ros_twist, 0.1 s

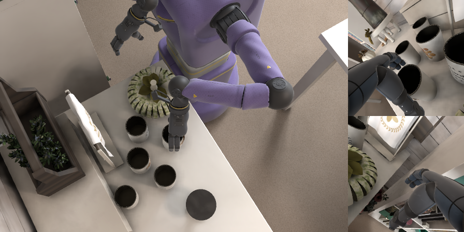R 396 87 143, 0 0 -100, 100 0 0, 83, tips 17 -11 104, 26 92 107, 7 92 107. L 419 444 112, 0 0 -100, -50 -87 0, 83, tips 17 18 100, 26 -99 103, 7 -99 103. Camera 589 703 1342, -16 -24 -96, -86 51 1

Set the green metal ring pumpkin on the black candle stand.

right_twist: {linear: {x: 0.000, y: 0.000, z: 0.000}, angular: {x: 0.00, y: 0.00, z: 0.00}}
right_gripper: {position: 0.083}
right_thumb: {thumb_x: 0.000, thumb_y: 0.000, thumb_z: 0.000}
right_index: {index_x: 0.000, index_y: 0.000, index_z: 0.000}
right_middle: {middle_x: 0.000, middle_y: 0.000, middle_z: 0.000}
left_twist: {linear: {x: 0.004, y: 0.000, z: -0.005}, angular: {x: 0.00, y: 0.00, z: 0.00}}
left_gripper: {position: 0.083}
left_thumb: {thumb_x: 0.000, thumb_y: 0.000, thumb_z: 0.000}
left_index: {index_x: 0.000, index_y: 0.000, index_z: 0.000}
left_middle: {middle_x: 0.000, middle_y: 0.000, middle_z: 0.000}
